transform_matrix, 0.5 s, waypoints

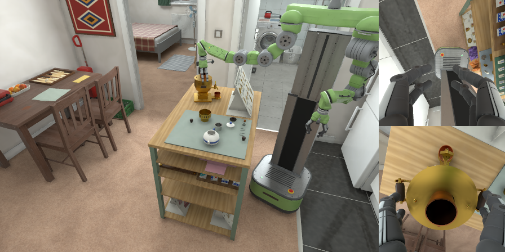R 186 -766 1062, -4 3 -100, 70 71 -1, 126, tips 19 -86 139, 18 85 140, -18 85 140, -18 -85 140. L 237 133 935, 0 0 -100, 0 -100 0, 40, tips 18 28 146, 18 -28 146, -18 -28 146, -18 28 146. Base. Camera 1587 211 1794, -63 -51 -58, -62 78 -2
right matrix: -0.710 0.704 -0.037 0.186 0.703 0.710 0.027 -0.766 0.045 -0.007 -0.999 1.062; gripper: 0.126; thumb: 0.019 -0.086 0.139; index: 0.018 0.085 0.140; middle: -0.018 0.085 0.140; ring: -0.018 -0.085 0.140
left matrix: 1.000 0.000 -0.001 0.237 0.000 -1.000 0.000 0.133 -0.001 0.000 -1.000 0.935; gripper: 0.040; thumb: 0.018 0.028 0.146; index: 0.018 -0.028 0.146; middle: -0.018 -0.028 0.146; ring: -0.018 0.028 0.146
base: 0.000 0.000 0.000

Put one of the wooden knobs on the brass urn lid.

right matrix: -0.727 0.685 -0.047 0.203 0.686 0.728 0.009 -0.733 0.041 -0.025 -0.999 1.104; thumb: 0.019 -0.071 0.147; index: 0.018 0.072 0.147; middle: -0.018 0.072 0.147; ring: -0.018 -0.071 0.147
left index: 0.018 -0.027 0.146; middle: -0.018 -0.027 0.146; ring: -0.018 0.027 0.146
